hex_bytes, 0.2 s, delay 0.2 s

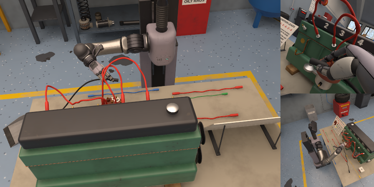R -173 814 877, 59 78 -19, 28 -42 -86, 0, tips 21 34 104, 18 56 107, 4 29 64, -8 32 86. Base. Camera 1102, -3 72 69, 100 4 0

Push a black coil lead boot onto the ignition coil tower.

7FC806805800800800FF680080080080080080080080080080080080084D6F2800
